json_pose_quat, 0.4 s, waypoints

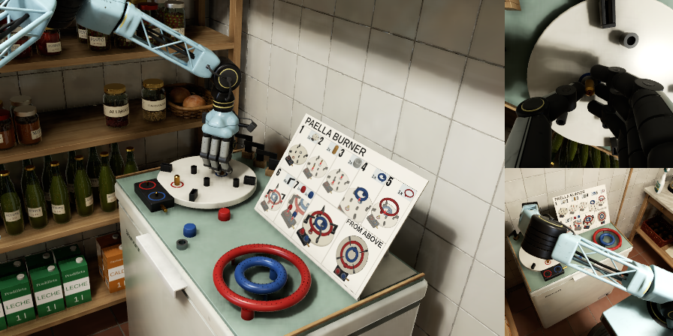R 819 258 926, 0 -1 -100, -84 -54 0, 13, tips 0 -18 176, 30 10 176, 0 18 179, -30 9 176. Base. Camera 120 -906 1623, 51 73 -46, 83 -55 5
{"arm": {"position": [0.819, 0.258, 0.926], "rotation": [0.003, 0.878, -0.479, 0.001], "gripper": 0.013, "thumb": [0.000, -0.018, 0.176], "index": [0.030, 0.010, 0.176], "middle": [0.000, 0.018, 0.179], "ring": [-0.030, 0.009, 0.176]}, "base": [0.000, 0.000, 0.000]}

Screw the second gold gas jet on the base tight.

{"arm": {"position": [0.818, 0.258, 0.925], "rotation": [0.003, 0.991, -0.134, 0.002], "gripper": 0.019, "thumb": [0.000, -0.022, 0.175], "index": [0.030, 0.015, 0.176], "middle": [0.000, 0.023, 0.179], "ring": [-0.030, 0.014, 0.176]}}
